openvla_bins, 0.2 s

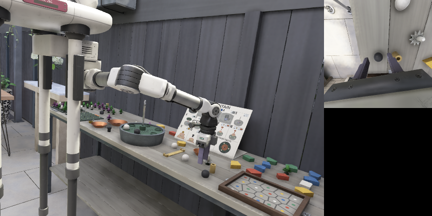R 180 223 995, -11 98 18, 52 -10 85, 52. Base. Camera 446, 11 -98 -17

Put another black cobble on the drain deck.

134 140 123 127 136 129 120 128 128 128
